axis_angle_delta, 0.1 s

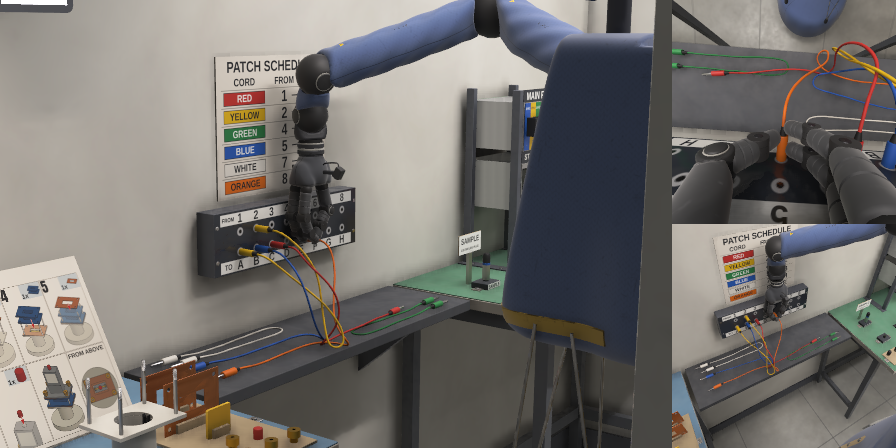R 814 -166 1031, -1 0 -100, -1 100 0, 4, tips 0 -16 175, 15 9 177, -15 12 177. Base. Camera -636 1636 1481, 60 -78 -18, -79 -61 0

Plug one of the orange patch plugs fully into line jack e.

position: 0.6 0.0 0.0; rotation: 0.11 -0.99 0.05 0.5; gripper: 0.0; thumb: 0.0 2.5 -1.3; index: 0.0 -2.0 -1.0; middle: 0.0 -2.0 -0.9
base: 0.0 0.0 0.0
